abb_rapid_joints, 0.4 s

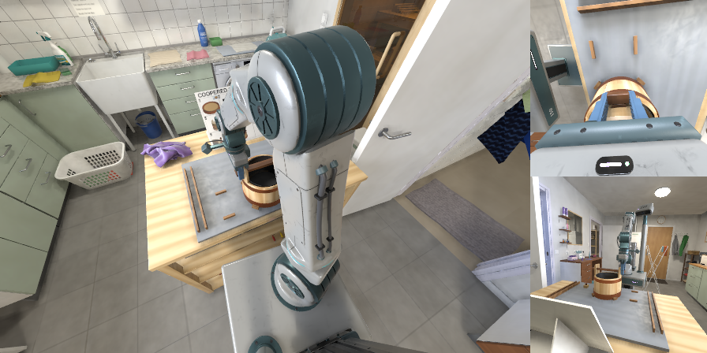R joints -27 9 -16 122 4 50 93, 437 84 1041, 0 0 -100, 99 10 0, 35. Torso joints 543. Base. Head -18 51. Camera -4 126 1548, 60 -20 -78, -31 -95 0
MoveAbsJ [-27.4,9.0,-16.3,121.8,3.6,49.6,93.1], vmax, fine, tool0;
g_MoveTo 34.9;
Set_torso [542.5];
Set_base [0.0,0.0,0.0];
Set_head [-18.1,50.9];

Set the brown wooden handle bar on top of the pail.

MoveAbsJ [-27.5,8.9,-16.2,121.9,3.5,49.5,93.2], vmax, fine, tool0;
g_MoveTo 51.9;
Set_base [0.0,0.0,0.1];
